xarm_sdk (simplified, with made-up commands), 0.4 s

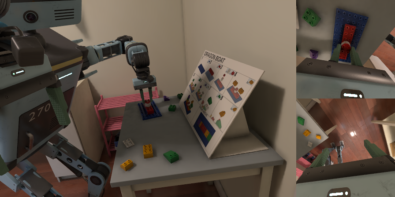R 443 -303 282, 0 0 -100, 0 -100 0, 110. L 385 321 58, 0 -1 -100, -87 -49 1, 30. Base. Camera 709 -466 423, -35 86 -39, 94 31 -15
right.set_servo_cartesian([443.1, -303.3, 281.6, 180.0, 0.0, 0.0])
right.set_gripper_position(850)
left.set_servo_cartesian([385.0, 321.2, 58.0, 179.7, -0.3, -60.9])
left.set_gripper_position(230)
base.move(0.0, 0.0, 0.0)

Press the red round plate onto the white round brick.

right.set_servo_cartesian([443.0, -303.4, 281.8, 180.0, 0.0, 0.0])
left.set_servo_cartesian([384.0, 321.2, 58.0, 179.7, -0.3, -60.9])
left.set_gripper_position(354)
base.move(-0.1, 0.0, 0.0)
